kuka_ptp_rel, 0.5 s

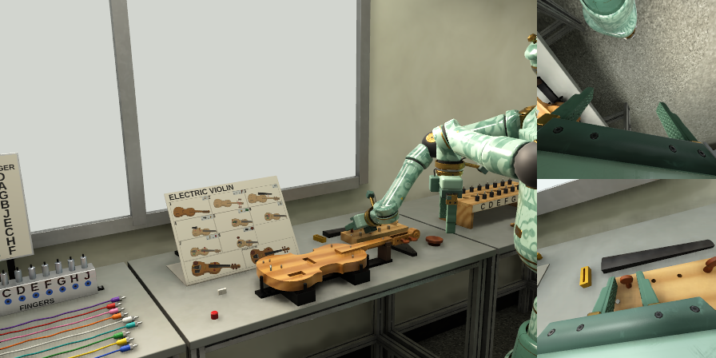R joints 84 18 -136 62 -165 82 112, 628 -348 54, 55 -66 -50, -77 -64 0, 34. L joints 101 55 -91 126 131 -111 107, 380 220 269, 0 0 -100, 0 100 0, 110. Torso joints 370. Base. Camera 576 1511 684, 19 -95 -23, -98 -19 -3

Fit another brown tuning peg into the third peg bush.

R: PTP_REL {A1 1.05, A2 0.43, A3 -0.09, A4 1.25, A5 0.13, A6 0.60, A7 -0.41}
R: GRIP(0.4)
